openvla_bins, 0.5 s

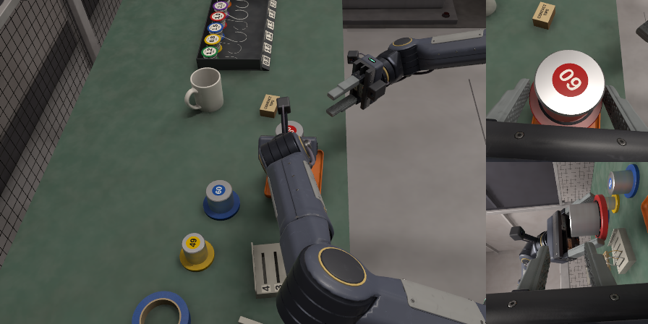R 196 -128 1050, -80 51 -32, 8 62 78, 40. L 101 -39 1050, 13 -13 98, 99 3 -13, 85. Camera 938, -8 -63 -78

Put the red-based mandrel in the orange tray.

164 97 133 128 128 128 138 139 154 184 127 120 117 175
